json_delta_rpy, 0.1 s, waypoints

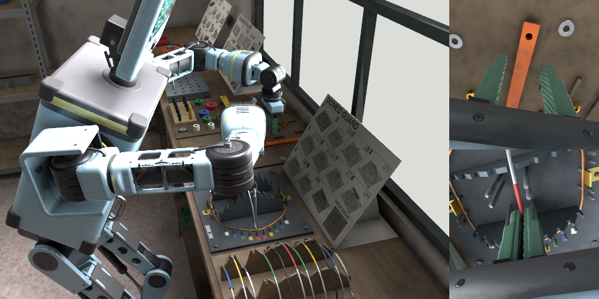R 410 51 110, 0 -1 -100, -95 -31 0, 3. L 498 419 72, 0 0 -100, -30 95 0, 40. Base. Camera 464 -1029 868, -8 85 -52, 100 8 -4

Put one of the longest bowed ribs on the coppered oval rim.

{"right": {"position": {"x": -0.5, "y": 0.2, "z": -8.9}, "rotation": {"roll": 0.4, "pitch": -0.3, "yaw": 0.0}, "grip": 0.00}, "left": {"position": {"x": 0.7, "y": 0.9, "z": 0.2}}, "base": {"forward": -0.1, "left": 0.0, "turn_left": 0.0}}
